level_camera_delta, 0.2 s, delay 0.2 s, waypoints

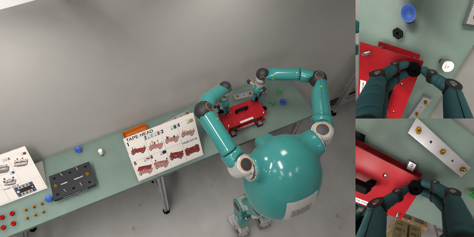R 436 1662 1239, 0 100 0, 59 0 81, 22, tips 0 -20 144, 12 20 146, -12 19 146. L 210 1662 1148, -2 100 1, -62 -2 79, 23, tips 0 20 145, 12 -19 146, -12 -20 146. Base. Camera 2639, -3 83 55, 100 4 0

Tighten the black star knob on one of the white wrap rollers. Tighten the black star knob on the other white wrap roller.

R498500502499608501486t500517493i500487496m500487496 L502500500499607501486t500483493i500513496m500515495 B500500500
